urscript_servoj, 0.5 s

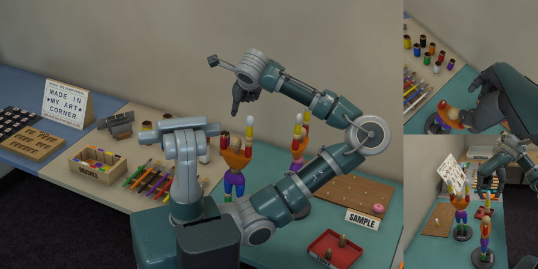R joints 4 120 40 118 105 -88 78, 400 -259 442, 12 17 -98, 84 -54 1, 21, tips 15 22 124, 15 73 125, 6 43 74, -10 40 66, -21 39 60. Torso joints 575. Base. Camera -730 219 1187, 78 -26 -57, -32 -95 -1
servoj([0.0680, 2.0967, 0.6995, 2.0535, 1.8345, -1.5425, 1.3623])
rq_move(198)
set_thumb([0.015, 0.022, 0.124])
set_index([0.015, 0.073, 0.125])
set_middle([0.006, 0.043, 0.074])
set_ring([-0.010, 0.040, 0.066])
set_little([-0.021, 0.039, 0.060])
set_torso([0.575])
set_base([0.000, 0.000, 0.0000])

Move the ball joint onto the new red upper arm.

servoj([0.3155, 1.6307, 0.6694, 2.1281, 1.7440, -1.7447, 1.2302])
set_index([0.015, 0.072, 0.125])
set_middle([0.006, 0.044, 0.073])
set_torso([0.574])
set_base([0.000, 0.000, -0.0001])
